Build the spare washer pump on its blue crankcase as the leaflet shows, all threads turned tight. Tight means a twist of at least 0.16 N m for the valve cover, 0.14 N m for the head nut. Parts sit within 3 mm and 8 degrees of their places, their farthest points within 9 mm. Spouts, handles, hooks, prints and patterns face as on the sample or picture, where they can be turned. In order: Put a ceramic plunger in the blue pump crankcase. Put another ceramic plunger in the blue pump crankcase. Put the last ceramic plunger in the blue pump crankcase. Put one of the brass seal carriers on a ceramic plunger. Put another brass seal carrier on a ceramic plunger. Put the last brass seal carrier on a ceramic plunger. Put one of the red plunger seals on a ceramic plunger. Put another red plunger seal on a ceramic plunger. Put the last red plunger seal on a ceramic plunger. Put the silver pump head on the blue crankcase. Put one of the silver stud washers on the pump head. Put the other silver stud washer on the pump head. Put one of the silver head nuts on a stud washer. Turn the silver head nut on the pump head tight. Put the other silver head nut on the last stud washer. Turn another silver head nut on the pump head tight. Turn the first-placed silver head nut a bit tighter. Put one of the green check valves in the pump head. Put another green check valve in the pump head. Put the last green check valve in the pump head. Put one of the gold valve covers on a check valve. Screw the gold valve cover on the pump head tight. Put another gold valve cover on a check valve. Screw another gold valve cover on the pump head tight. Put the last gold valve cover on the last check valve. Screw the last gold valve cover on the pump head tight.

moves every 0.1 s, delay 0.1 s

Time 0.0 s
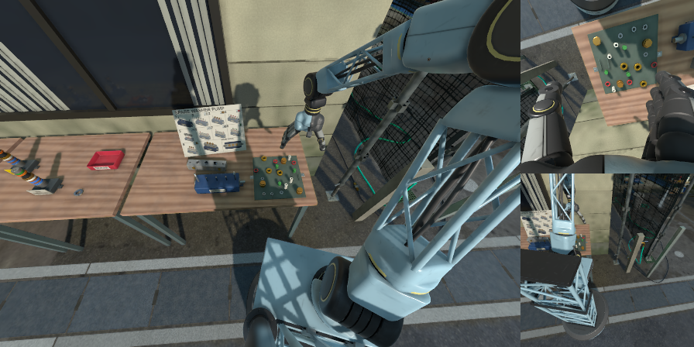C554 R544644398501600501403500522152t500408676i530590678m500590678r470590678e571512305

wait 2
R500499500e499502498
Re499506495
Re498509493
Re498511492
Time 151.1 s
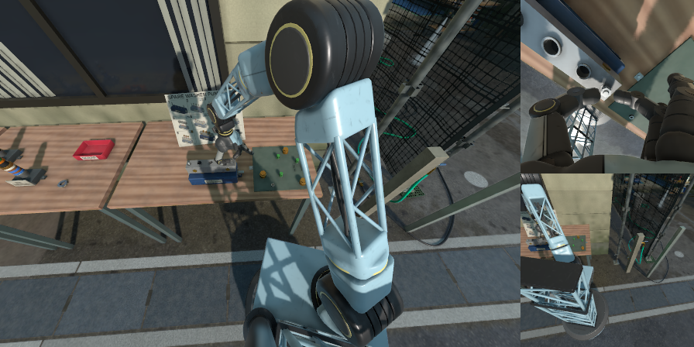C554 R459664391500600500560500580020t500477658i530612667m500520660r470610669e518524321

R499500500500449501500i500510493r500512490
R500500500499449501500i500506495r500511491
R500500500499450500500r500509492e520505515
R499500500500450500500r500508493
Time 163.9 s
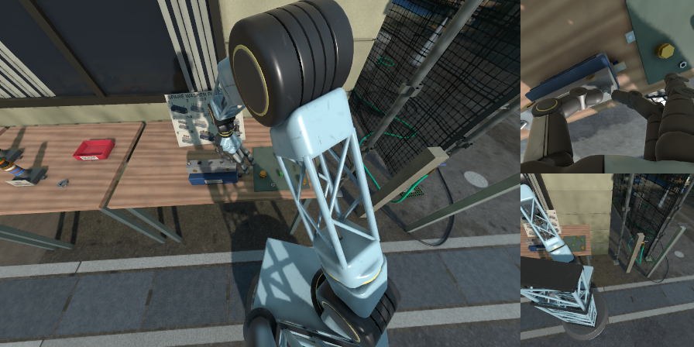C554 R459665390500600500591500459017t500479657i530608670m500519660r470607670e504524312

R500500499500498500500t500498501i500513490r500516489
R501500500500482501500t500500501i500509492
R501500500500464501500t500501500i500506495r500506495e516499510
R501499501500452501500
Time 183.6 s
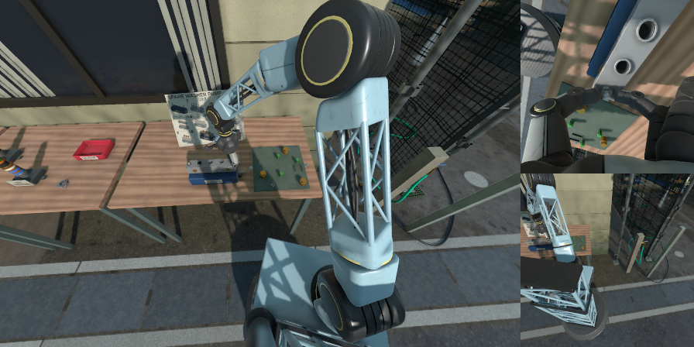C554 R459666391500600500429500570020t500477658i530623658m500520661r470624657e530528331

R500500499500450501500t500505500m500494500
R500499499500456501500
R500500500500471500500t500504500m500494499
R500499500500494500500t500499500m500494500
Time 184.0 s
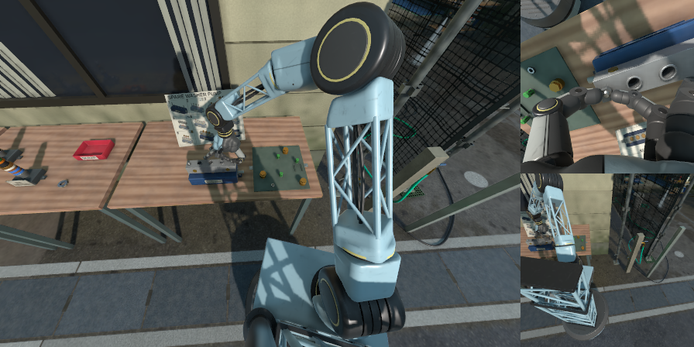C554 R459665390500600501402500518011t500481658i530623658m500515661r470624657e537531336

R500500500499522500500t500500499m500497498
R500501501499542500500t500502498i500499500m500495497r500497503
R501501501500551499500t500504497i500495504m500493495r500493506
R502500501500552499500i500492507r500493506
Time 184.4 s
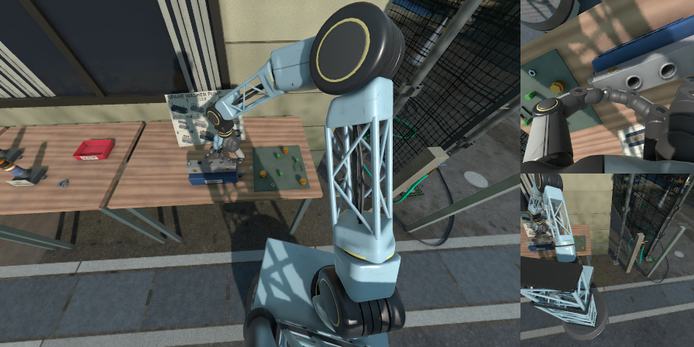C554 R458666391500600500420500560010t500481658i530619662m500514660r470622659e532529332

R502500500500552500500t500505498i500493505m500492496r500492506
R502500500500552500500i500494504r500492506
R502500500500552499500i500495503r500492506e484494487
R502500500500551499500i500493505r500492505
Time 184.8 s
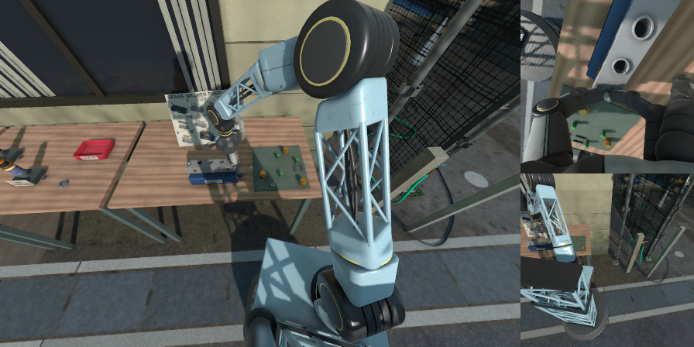C554 R459666391500600500472500596009t500481658i530611668m500514661r470613666e525527327

R503500499500551499500i500492505r500492505
R503500499501551499500i500494503r500493504
R502500499500552499500i500499500m500491495r500492504
R502500498500552500500i500498501
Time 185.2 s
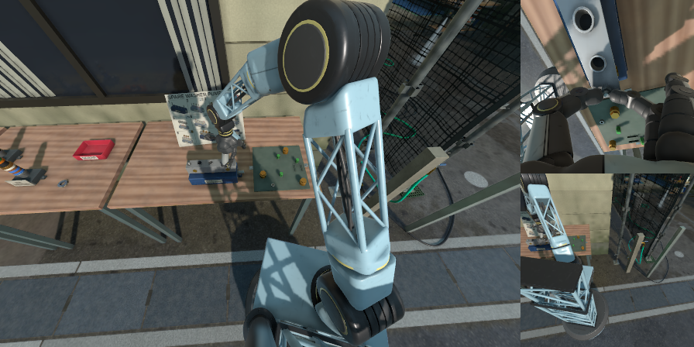C554 R459666391500600500542500591009t500481658i530602673m500514661r470604672e518525322

R502500498500551500500i500495502r500494503
R502500498500551499500i500495502r500494503e485498489
R501500498500551499500
R501500499500551499500i500496502
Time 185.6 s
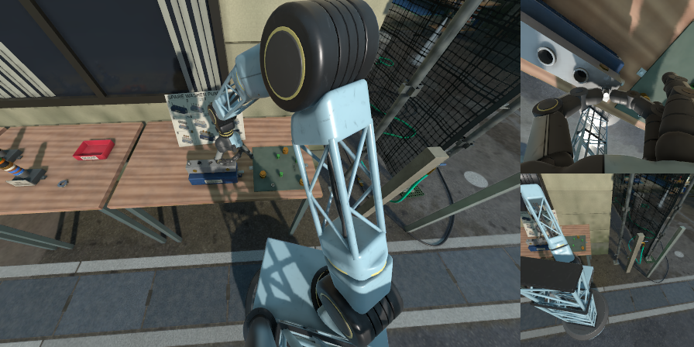C554 R459666391500600500592500540009t500481658i530598675m500514661r470596676e512524317

R501500499500551499500
R500500499500550499500t500504498i500497501m500493497
R500500499501538499500t500502499i500501499m500497499
R501500499501520500500t500499500i500503498m500501500r500501500
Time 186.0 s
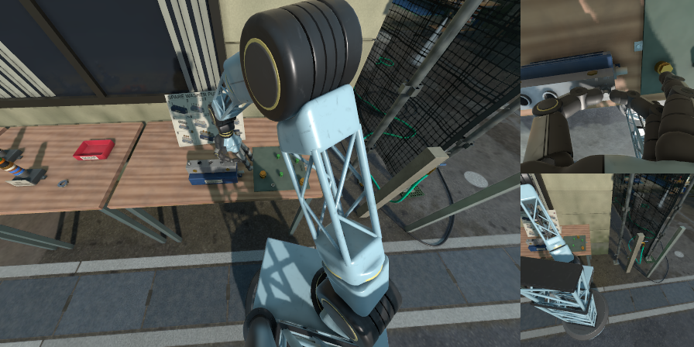C554 R459666390500600500596500471009t500481658i530595676m500514661r470595676e505524313

R501500499500491500500i500503499
R501500500500466500500t500499500m500502500
R500500501500451500500t500499500m500502500r500499500
R500500501500448500500t500497500m500503500r500499500
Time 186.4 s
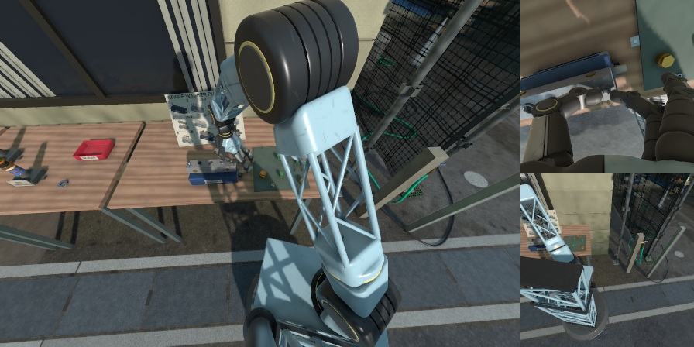C554 R460666390500600500600500490012t500480658i530598675m500515661r470596676e508524314

R500500501500448500500t500502499i500526482m500496499r500529480
R500500501500448501500t500502500m500494500
R500499500499451501500t500502500i500521485e520502514
R500499500499466501500t500502499i500507494m500498498r500508494
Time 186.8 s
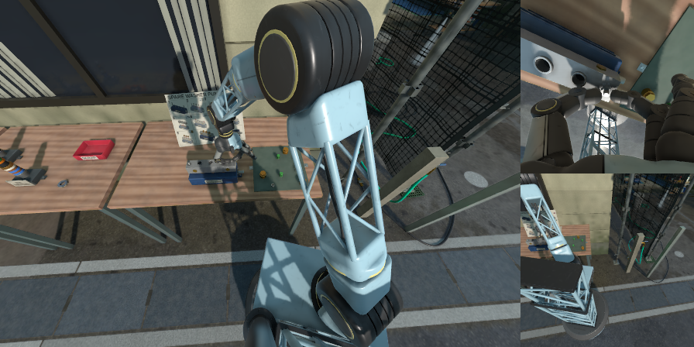C554 R460666391500600500575500566010t500480658i530622659m500513662r470622659e515525319

R499500500500485500500t500503498i500498502m500496496r500498502
R499500499500511500500t500505497i500492506m500493494r500493506
R500500499500531500500r500493506
R501500499500542500500t500505498i500492506m500491495r500492506
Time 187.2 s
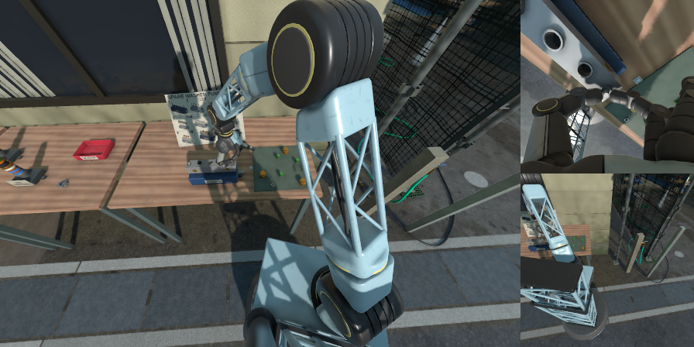C554 R459666391500600500574500567010t500481657i530619662m500514660r470619661e514525319

R501500499500544499500i500492505m500491496r500492506
R501500499500543499500i500492505r500492506
R500500499500541500500t500504499i500495503m500494497r500495503
R500500499500531500500t500501500i500502499m500498499r500501499
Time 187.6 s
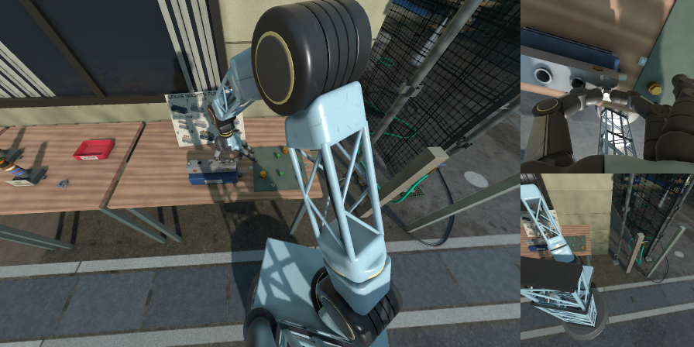C554 R460666390500600500600500506009t500481658i530609668m500514661r470610669e509524315

R501500499500519500500t500499500i500505497m500501500r500505496
R501500500500508499500i500505497
Rt500499500m500502500
R500500500t500499500m500502500
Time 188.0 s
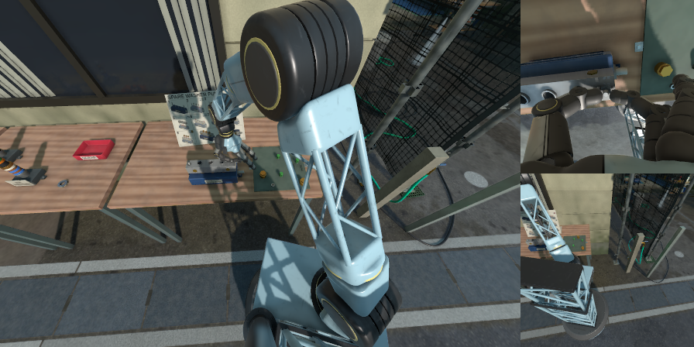C554 R460666390500600500599500488011t500480658i530614665m500514661r470614665e507524314

Rt500496500m500504500
Ri500501499m500504500r500501500
Rt500498500i500506496m500504500r500505496
R500499500t500502500i500508494m500501500r500507495
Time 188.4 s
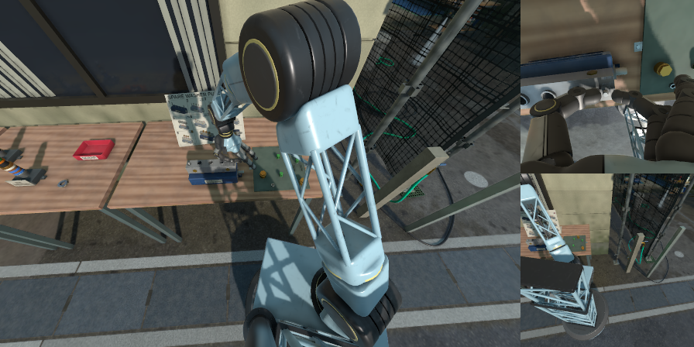C554 R460666390500600500599500489018t500477658i530615664m500518661r470616664e507524314

R503496499t500500499i500507494m500502500r500507494
R507491498t500499500i500505496m500502499r500505496
R517492495500491500500t500499500r500502498
R526496491500480501500r500504497
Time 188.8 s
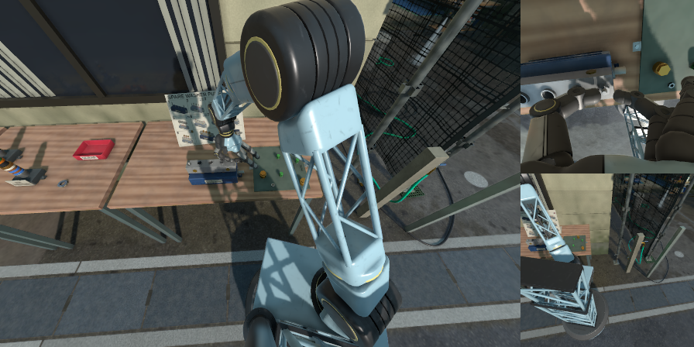C554 R461664390500600500599500489020t500477658i530624658m500520660r470622660e509522312

R529502490500469501500
R526503492500464500500r500502498
R521505493500461500500
R520506494500461500500
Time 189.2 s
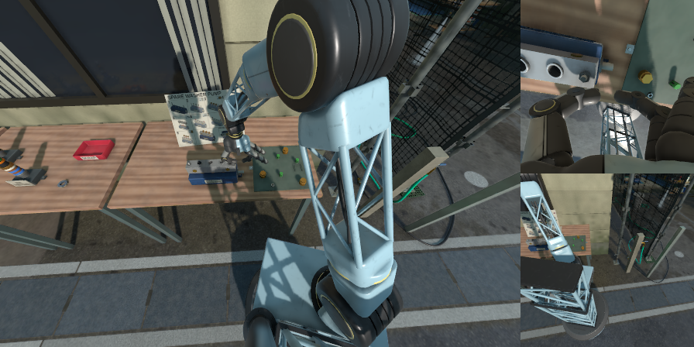C554 R473665386500600500592500539021t500477658i530624657m500521660r470625657e519519313

R521507493500461500500e523497507
R520507493500461500500
R519507494500461500500
R520508494499461500500
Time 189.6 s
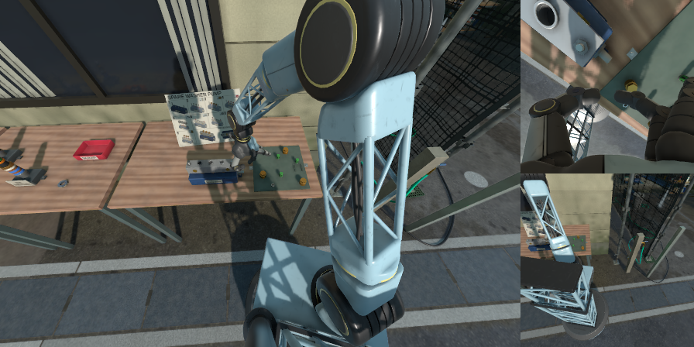C554 R480667384500600501563500578021t500477658i530624657m500521660r470625657e527518315

R519508494499461500500
R519509494500461500500
R519509494500461501500
R519509493500461501500
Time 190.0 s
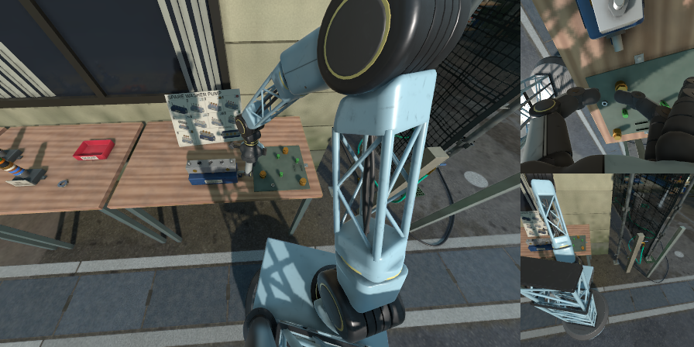C554 R488671381500600501505499600021t500477658i530624657m500521660r470625657e535518318

R519510494500461500500
R518510493500461500500
R518510494500461500500
R519511494500461500500
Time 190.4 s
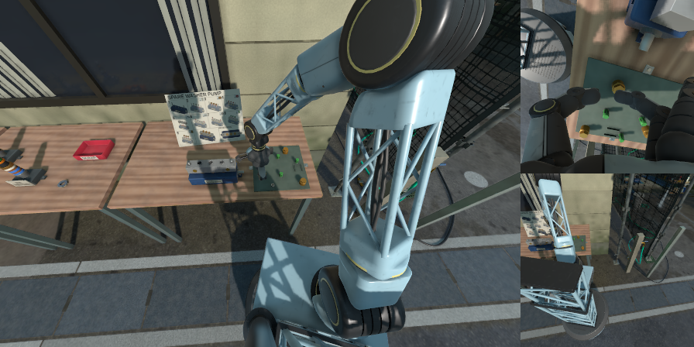C554 R495675379500600501458499591021t500477658i530624657m500521660r470625657e544519320

R518511495500461500500
R517512494500461500500
R517512495500461500500
R517513494499462500500e526509512
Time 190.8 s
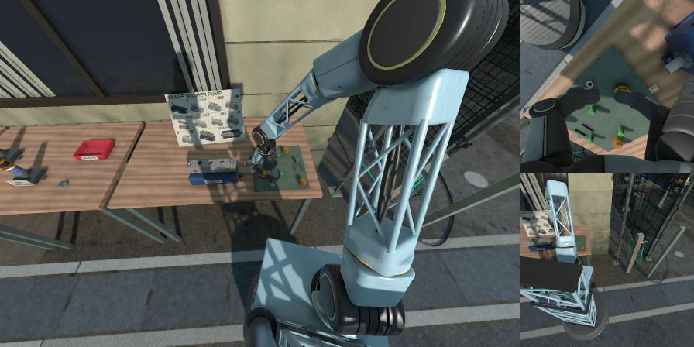C554 R502680377500600501417500555021t500477658i530624657m500521660r470625657e552521324

R519516494500463500500
R521520494500466500500
R516521494500477500500
R509518497500490500500
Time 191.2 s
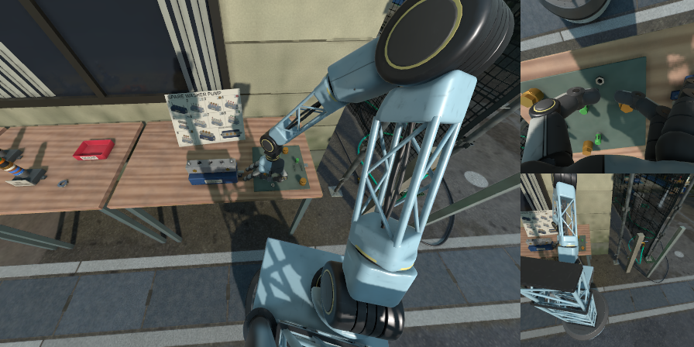C554 R510687374500600500400500508021t500477658i530624657m500521660r470625657e560525329

R504511499500498500500
R502504499
hold
hold
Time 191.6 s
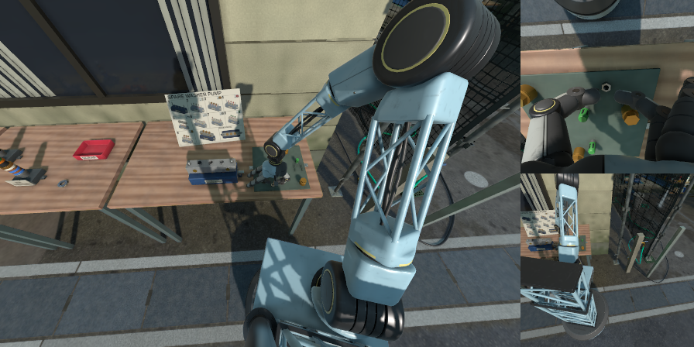C554 R511691374500600500400500504021t500477658i530624657m500521660r470625657e560526331

hold
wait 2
R500505500
R499510501
R499512501
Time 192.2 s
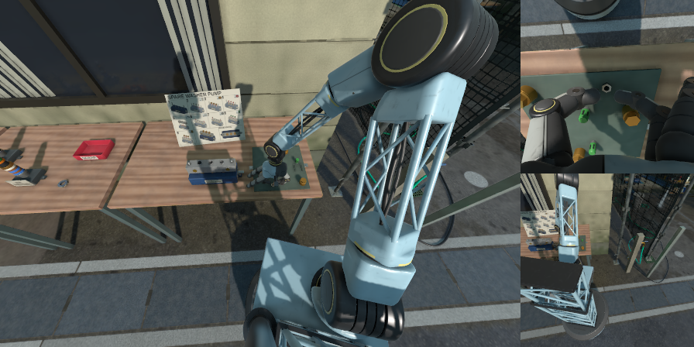C554 R511692374500600500400500504021t500477658i530624657m500521660r470625657e560527332

R499510500t500502500m500499500
R500507499t500505500m500495500
R501504499
R501502500t500504500m500495500
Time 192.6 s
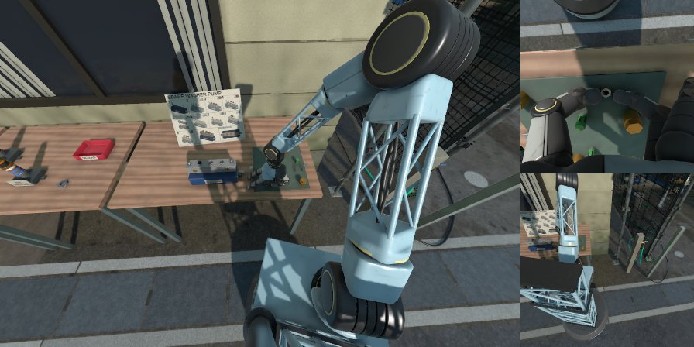C554 R511696374500600500400500504014t500480658i530624657m500518660r470625657e558529334

Rt500503500m500495500
Rt500503500m500495500
Rt500500501m500499500
Rt500500499m500498498r500498501
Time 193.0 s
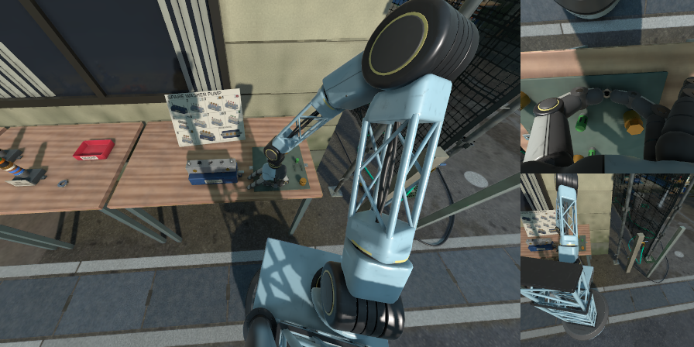C554 R511696374500600500400500504010t500482659i530624657m500515661r470625657e558529334

Rt500502498i500497503m500495497r500494505
Rt500504497i500492507m500493496r500493506
Ri500491507r500492506
Rt500505497i500490508m500492497r500492506
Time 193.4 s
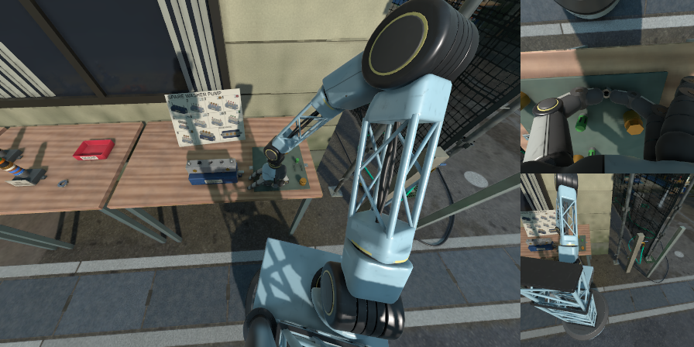C554 R511696374500600500400500504010t500481658i530618663m500514660r470618662e558529334

R499496500i500492506r500492506
R499490500i500492505r500492505
R495479501500499500500i500496503r500492505
R488468502500498500500i500496502r500492505
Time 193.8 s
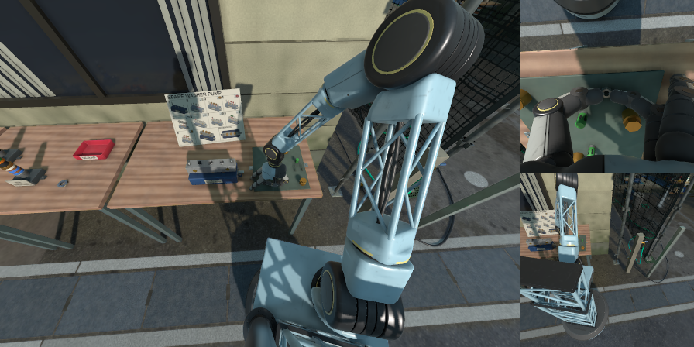C554 R511692374500600500400500503009t500482658i530608670m500514660r470608669e559527332

R475461503500492500500i500495503r500492505
R465461504500483500500i500497502r500492504
R458465506500473500500i500496502r500493504
R456470506499466500500i500497501r500494503
